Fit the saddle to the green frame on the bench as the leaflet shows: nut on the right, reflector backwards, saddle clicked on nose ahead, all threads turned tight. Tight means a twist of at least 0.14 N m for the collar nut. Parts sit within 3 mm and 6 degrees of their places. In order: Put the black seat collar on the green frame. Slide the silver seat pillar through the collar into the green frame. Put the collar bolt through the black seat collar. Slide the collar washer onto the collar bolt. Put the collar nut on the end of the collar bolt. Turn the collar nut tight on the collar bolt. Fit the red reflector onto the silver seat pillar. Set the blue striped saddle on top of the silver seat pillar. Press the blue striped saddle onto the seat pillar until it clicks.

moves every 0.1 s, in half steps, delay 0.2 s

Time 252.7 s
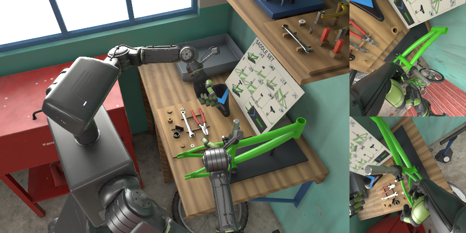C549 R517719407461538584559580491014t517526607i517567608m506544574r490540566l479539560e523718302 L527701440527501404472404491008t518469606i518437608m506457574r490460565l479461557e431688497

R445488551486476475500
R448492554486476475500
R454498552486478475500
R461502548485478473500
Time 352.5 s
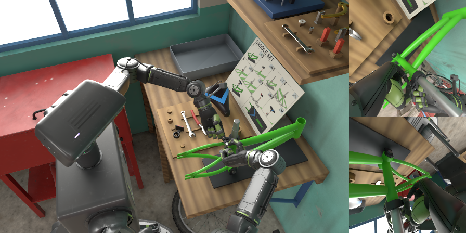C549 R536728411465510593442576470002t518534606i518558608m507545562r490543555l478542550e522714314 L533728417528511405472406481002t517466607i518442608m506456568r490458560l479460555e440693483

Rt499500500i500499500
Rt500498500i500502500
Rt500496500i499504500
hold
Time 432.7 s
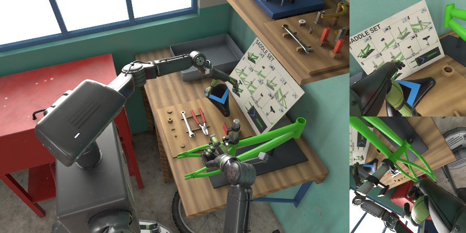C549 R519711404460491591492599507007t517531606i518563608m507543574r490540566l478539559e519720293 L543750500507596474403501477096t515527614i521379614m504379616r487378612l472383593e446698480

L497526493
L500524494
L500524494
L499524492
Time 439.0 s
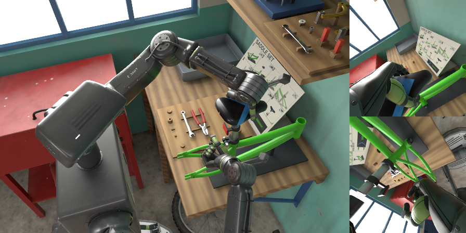C549 R519710404460491591492599507007t517531606i518563608m507543574r490540566l478539559e519720293 L550687419520598501523496403071t515498625i521414625m504410625r487408621l472394601e485635438

hold
hold
Lt500472499m501510499r500506501
hold
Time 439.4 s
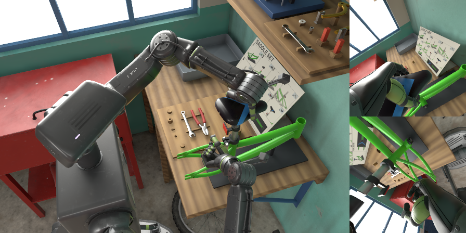C549 R519710404460491591492599507007t517531606i518563608m507543574r490540566l478539559e519720293 L550687419520598501522496403071t515498625i521414625m504410625r487408621l472394601e485635439

hold
Lr501504500
hold
L496496501
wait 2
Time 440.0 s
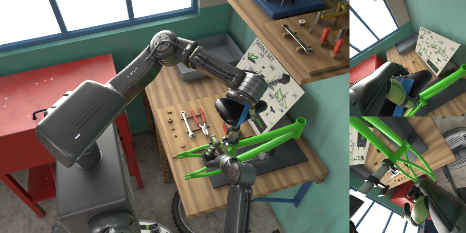C549 R519710404460491591492599507007t517531606i518563608m507543574r490540566l478539559e519720293 L550687419520598501522496403071t515499625i521415625m504411625r487408622l472394601e485635439

hold
L496498500
L498504501500506500500
L498508501499510498500e494496507
L498508501499508498500e494492502
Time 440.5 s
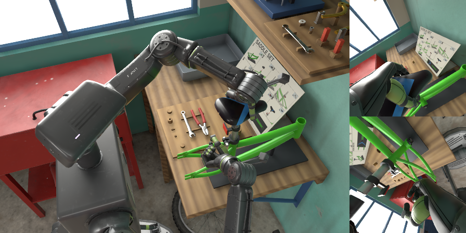C549 R519710404460491591492599507007t517531606i518563608m507543574r490540566l478539559e519720293 L550687420520598501521496402071t515499625i521415625m504411625r487408622l472394601e484636439

L497506499500504500500e497494497
L497508499e500498496
L497508499e501500497
L498508501
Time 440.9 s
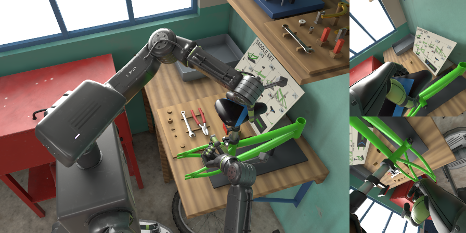C549 R519710404460491591492599507007t517531606i518563608m507543574r490540566l478539559e519720293 L550690420521598499517496402071t515499625i521415625m504411625r487408622l472394601e483634440

L497508499
L496508500
L496508500
L498506501
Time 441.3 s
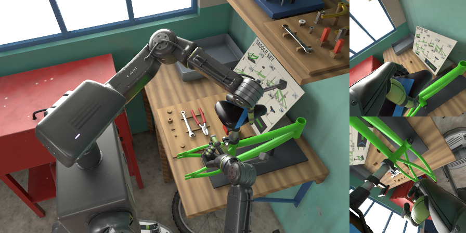C549 R519710404460491591492599507007t517531606i518563608m507543574r490540566l478539559e519719293 L550693420521598500517496402071t515499625i521415625m504411625r487408622l472394601e484635440

L498508501
L497508499
L496506500
L496502500
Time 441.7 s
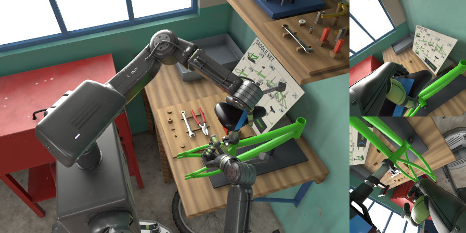C549 R519710404460491591492599507007t517531606i518563608m507543574r490540566l478539559e519719293 L550695420521598500517496402071t515499625i521415625m504411625r487408622l472394601e484636440

hold
hold
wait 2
L498496501
hold
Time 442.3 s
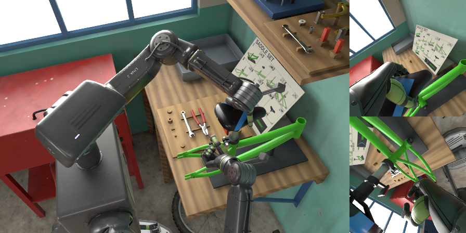C549 R519710404460491591492599507007t517531606i518563608m507543574r490540566l478539559e519719293 L550695420521598500517496402071t515499625i521415625m504411625r487408622l472394601e484636440

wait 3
L497498499t500486501i500509500m500505500r500502500
Lt499500500i500501500m500501500r500501500
Lt500502500i500498500m500498500r500498500l500498499
Lt500503500i500496500m500496500r500495500l500495497
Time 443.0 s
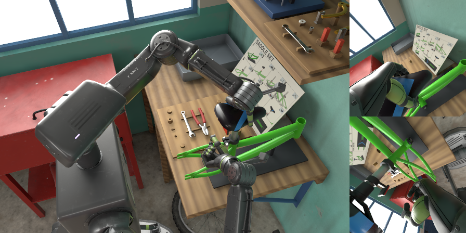C549 R519710404460491591492599507007t517531606i518563608m507543574r490540566l478539559e519719293 L550695420521598500517496402072t515500625i521415625m504411625r487408622l472394601e484636440

Lt500509499i500485500m500486500r500492500l500490492
Lt500520492i500471493m500475494r500478495l498484486
Lt501526487i500470489m500473490r501480493l498487487
Lt500518490l498491490
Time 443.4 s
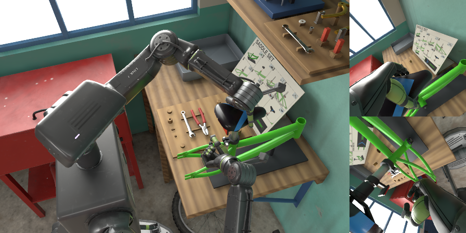C549 R519710404460491591492599507007t517531606i518563608m507543574r490540566l478539559e519719293 L550695420520598500517496402090t515507624i521404626m504401626r487401622l472387596e484636440

Lt498507495r500490494
Lt499500499i500498498l500499500
L496486500l501503504
L496466500l501504505
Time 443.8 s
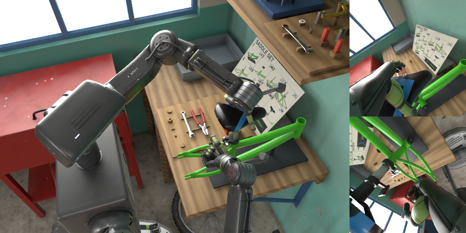C549 R519710404460491591492599507007t517531606i518563608m507543574r490540566l478539559e519719293 L550695420520598499517496402096t515528614i521379615m504379616r488381614l469375584e484636440

L492452497504504499500l502506506e490474487
L483454489513510499500e482460477
L473462485520514501500e481458473
L466470483525518503500
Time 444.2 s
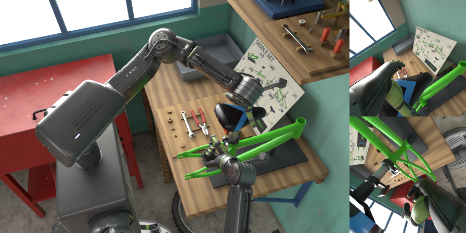C549 R519710404460491591492599507007t517531606i518563608m507543574r490540566l478539559e519719293 L550689420521598500516497401096t514527614i521379614m504378616r487378612l471380590e483633439

L466478483527520502500
L468484484524518501500
L479488489518512502500
L490492495
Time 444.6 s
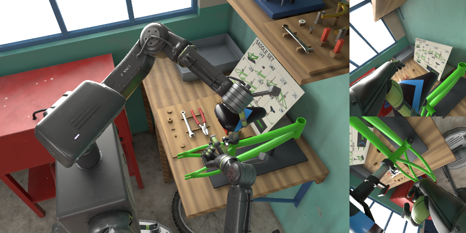C549 R519710404460491591492599507007t517531606i518563608m507543574r490540566l478539559e519719293 L543683417520597515503514401096t514527614i521379614m504378616r487378612l472385594e479625435

hold
hold
hold
Lt506498502i500499499
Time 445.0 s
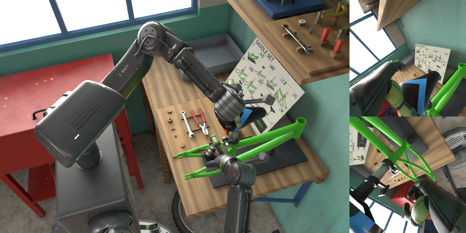C549 R519710404460491591492599507007t517531606i518563608m507543574r490540566l478539559e519719293 L541681416521596521497522403096t514527614i521379614m504378616r487378612l472385594e478623433

Lt534477507i501492496m500495500r500498499
Lt558446499i503487492m500486497r499492496l497496497
Lt560418480i505482486m500478493r497487493l493495495
Lt528405461m501475487r496481488l489492491
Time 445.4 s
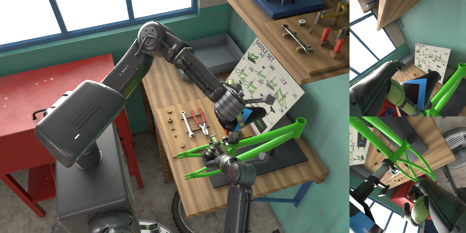C549 R519710404460491591492599507007t517531606i518563608m507543574r490540566l478539559e519719293 L541681416521596521497522402096t534517619i522374612m504375616r487377612l472385594e478623433

Lt491417457i503491492r496487491l491496495
L496498500500502500500t475448473i501495495l494497496
Lt481479491i499501502m500499499l498500499
L497498499t490503507i493523519m499517513r500508507l499500499
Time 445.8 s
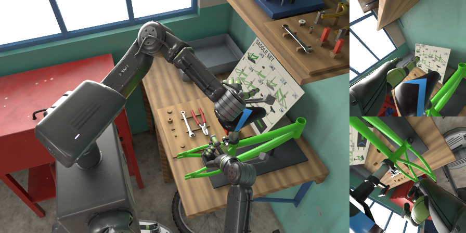C549 R519710404460491591492599507007t517531606i518563608m507543574r490540566l478539559e519719293 L541681416521596521497522402042t576409577i527358599m505348603r483358600l463380589e478623433

Lt491520514i490554529m499570521r502544520l501520512
Lt481533514i492580523m501601490r506588502l509559509
Lt467541503i497571508m502586461r507590464l515577481
Lt464543495m503542455r505557452l513557457
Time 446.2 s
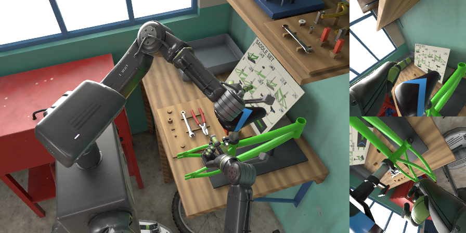C549 R519710404460491591492599507007t517531606i518563608m507543574r490540566l478539559e519719293 L541681416521596521496522402006t560412586i518392623m503392624r484384616l462392599e477623433

Lt468542495i501518497m501509477r502517466
Lt472541492i500508498m500501494
Lt473542490m500501498r500501494l501500495
L500504500t473542490i499509498m500501498r500500495
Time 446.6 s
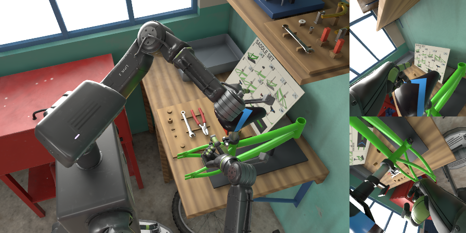C549 R519710404460491591492599507007t517531606i518563608m507543574r490540566l478539559e519719293 L541681416521596521496522402000t552413591i516442627m506456579r490460571l477461561e477623433

L505516502501500497500t474542490m500501498r500499496
L505522502t485543485i498506498m500500498r500499498
L503520501t490534495i498502499m500499497
L500512500t495512499i497497501
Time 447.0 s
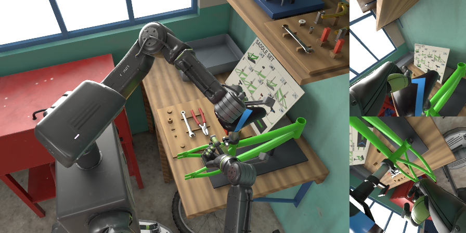C549 R519710404460491591492599507007t517531606i518563608m507543574r490540566l478539559e519719293 L542684416522595521497522403000t533435584i517451625m506457577r490460567l478462560e478624433

Lt495511500i495490503
Lt495511501i495489503
L496498501i495488502
Lt494510502i494488504
L498502501t496511502i494487504
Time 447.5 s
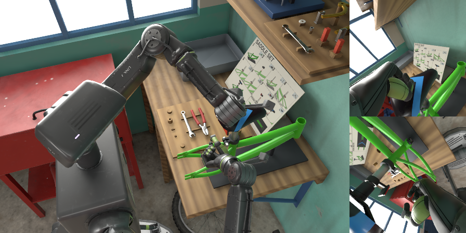C549 R519710404460491591492599507007t517531606i518563608m507543574r490540566l478539559e519719293 L542686416522595521497522403000t532447581i519462621m506456574r490460566l478462560e480625433

L497506499t496511503i494486501
L497510499t496512503
L497512499t496511503i494485500
L496518501t498505500i495491501
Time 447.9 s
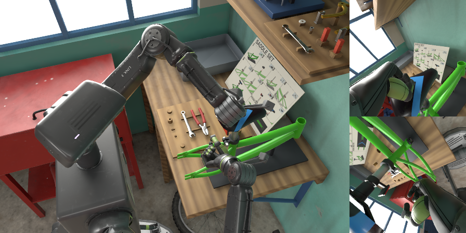C549 R519710404460491591492599507007t517531606i518563608m507543574r490540566l478539559e519719293 L542687416522595521497522403000t532448583i519462621m506456574r490460566l478462560e480626433

L497520503t498502498i496495503
L497522503t498500497i496496506
L497526503t498499498i497496506
L499528503t498498499i497496505
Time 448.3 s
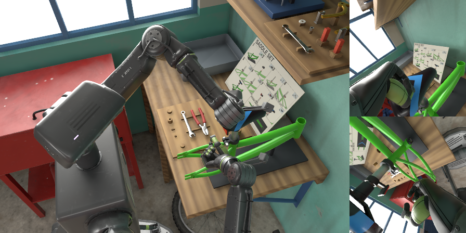C549 R519710404460491591493599507007t517531606i518563608m507543574r490540566l478539559e519719293 L542688416523595522497523403000t527459584i518454618m506456574r490460566l478462560e480626433

L499532503t498498499i498496503
Lt497499499i498496502
Lt497499499i499498501
Li499498501
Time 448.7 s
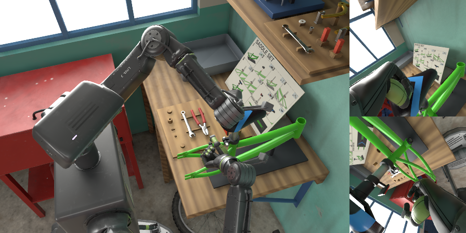C549 R519710404460491591493599507007t517531606i518563608m507543574r490540566l478539559e519719293 L543688416524595522498523403000t524457582i519460621m506456574r490460566l478462560e480626434

Lt498499499i500498502
hold
R509500496502502493500 L498518501
R527500492504504483500 L502490506500504506500i499495502
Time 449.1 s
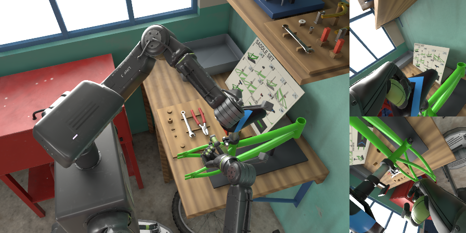C549 R519710404460491591492599507007t517531606i518563608m507543574r490540566l478539559e519719293 L543688416524595522498523403000t521457581i519462620m506456574r490460566l478462560e480627434

R537502485507504474500 L519474522500508506500i499494502
R538502483509504469500 L542468546500516504500
R533502479508506467500 L546474557500524504500i499496502
R525502477508508467500 L538482558500530504500i499499501e481504540
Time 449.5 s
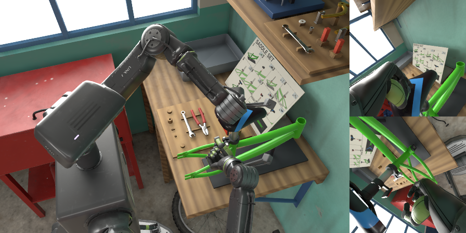C549 R525711401461493592507599510007t517531606i518563608m507543574r490540566l478539559e519719289 L546685419521596520492522403000t521456580i518457623m506456574r490460566l478462560e479627437

R522502474508508467500 L520486550500534504500i500499501
R518502474508506467500 L494484541500536504500i500498501
R511502472508506467500 L464484533500536506500i500498501
R505504470508506467500 L434484530500536506500
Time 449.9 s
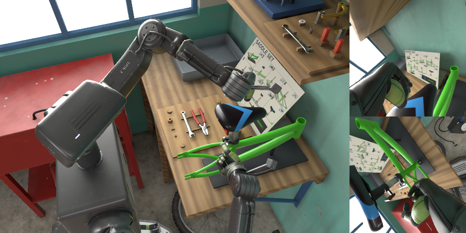C549 R532712396464497593532593516007t517531606i518563608m507543574r490540566l478539559e516720281 L553681431520597514469520407000t521456580i518454624m506456574r490460566l478462560e472627447

R500502468508506467500 L413484525500534504500e410498572
R495502465510506466500 L400484518500530504500
R488504464510506466500 L397486510500526506500
R483504462508506467500 L397488506500524506500
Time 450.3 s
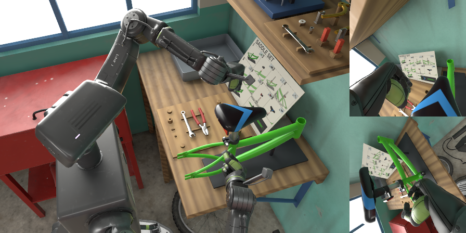C549 R533713390467500595556581519007t517531606i518563608m507543574r490540566l478539559e511722271 L538678437519598509445518419000t521456580i518452625m506456574r490460566l478462560e453627463

R481502462507506469500 L412490504500520504500e422522541
R478502466507506474500 L432492503500514504500
R482502475506504483500 L460494501500508504500
R491500488503502492500 L485496499499504503500
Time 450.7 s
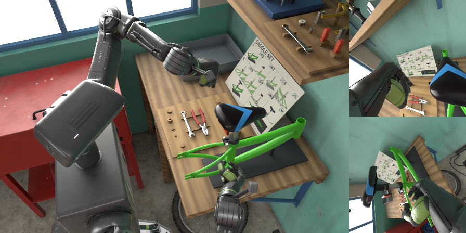C549 R530714382472502596575563521007t517531606i518563608m507543574r490540566l478539559e502723261 L518676438518598506431517429000t521456580i518452625m506456574r490460566l478462560e436632473

L497498499
hold
hold
hold
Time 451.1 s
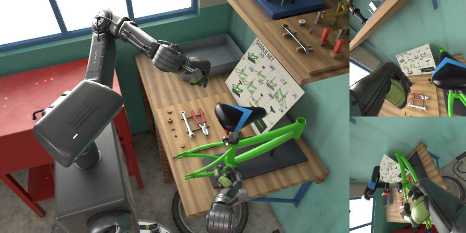C549 R529715379473502596579558521007t517531606i518563608m507543574r490540566l478539559e500724260 L515676438517598505429515431000t521456580i518452625m506456574r490460566l478462560e434633474

hold
hold
hold
hold
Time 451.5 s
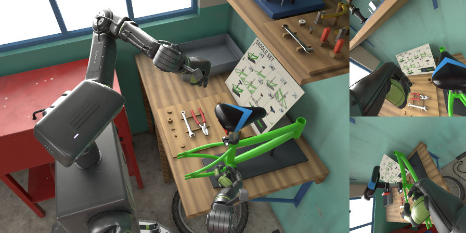C549 R528715379473502596578559521007t517531606i518563608m507543574r490540566l478539559e500724260 L515676438517598505429515431000t521456580i518452625m506456574r490460566l478462560e434633474

hold
R498498501
hold
R498498501
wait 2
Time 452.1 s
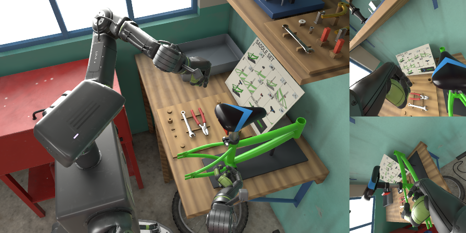C549 R528715380473502596578559521007t517531606i518563608m507543574r490540566l478539559e500724260 L515676438517598505429515431000t521456580i518452625m506456574r490460566l478462560e434633474

hold
hold
hold
hold
